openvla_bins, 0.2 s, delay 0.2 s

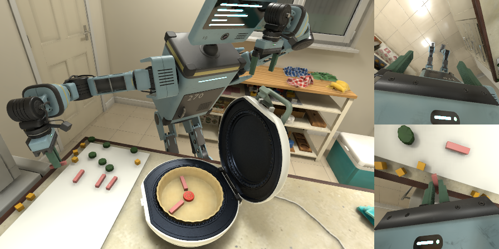R -451 133 719, 11 86 50, 35 44 -83, 11. L 314 -229 868, -7 83 55, -85 24 -48, 110. Base. Camera 571, 7 -83 -55

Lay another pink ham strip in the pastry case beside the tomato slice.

159 120 112 128 136 137 22 128 128 128 128 128 128 255 128 128 128
